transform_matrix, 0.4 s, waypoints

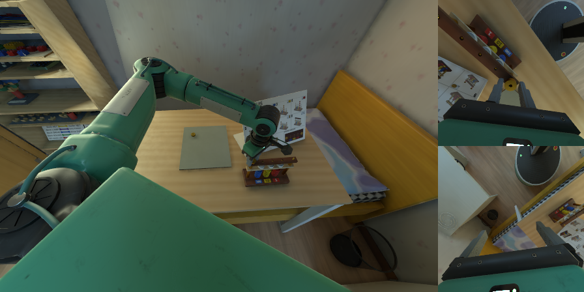R 375 -419 463, 0 0 -100, 0 100 0, 110. L 475 60 167, 0 1 -100, -92 39 0, 34. Base. Head 27 51. Camera 122 33 662, 56 29 -78, 45 -89 0
right matrix: -1.000 -0.001 -0.002 0.375 -0.001 1.000 0.002 -0.419 0.002 0.002 -1.000 0.463; gripper: 0.110
left matrix: -0.389 -0.921 0.000 0.475 -0.921 0.389 0.010 0.060 -0.009 0.003 -1.000 0.167; gripper: 0.034
base: 0.000 0.000 0.000
head: 0.470 0.889

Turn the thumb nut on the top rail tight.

right matrix: -1.000 -0.001 -0.001 0.375 -0.001 1.000 0.001 -0.419 0.001 0.001 -1.000 0.463
left matrix: -0.392 -0.920 0.002 0.476 -0.920 0.392 0.006 0.060 -0.006 0.001 -1.000 0.167; gripper: 0.000
head: 0.467 0.888
